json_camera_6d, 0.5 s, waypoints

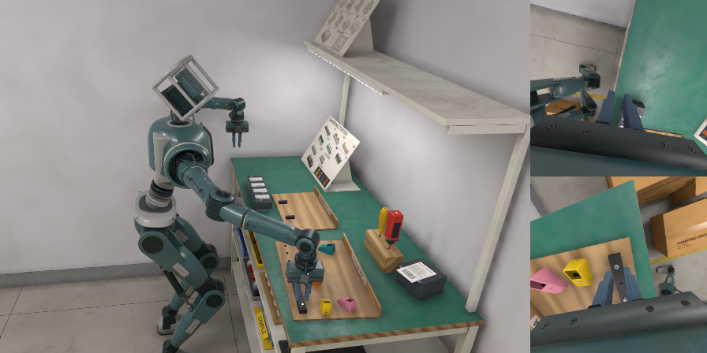R 118 382 1420, -5 90 43, -99 0 -12, 20. L -144 -162 2264, -5 91 42, 98 -3 18, 16. Base. Camera 997, 5 -91 -42
{"right": {"position": [0.118, 0.382, 1.420], "rotation": [0.112, 0.437, -0.893, -0.992, 0.003, -0.123], "gripper": 0.020}, "left": {"position": [-0.144, -0.162, 2.264], "rotation": [-0.177, -0.420, 0.890, 0.983, -0.032, 0.181], "gripper": 0.016}, "base": [0.000, 0.000, 0.000]}

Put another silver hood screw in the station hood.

{"right": {"position": [0.119, 0.391, 1.418], "rotation": [0.113, 0.431, -0.895, -0.992, 0.004, -0.123], "gripper": 0.020}, "left": {"position": [-0.144, -0.162, 2.263], "rotation": [-0.176, -0.422, 0.889, 0.983, -0.027, 0.182], "gripper": 0.016}, "base": [0.000, 0.000, 0.000]}
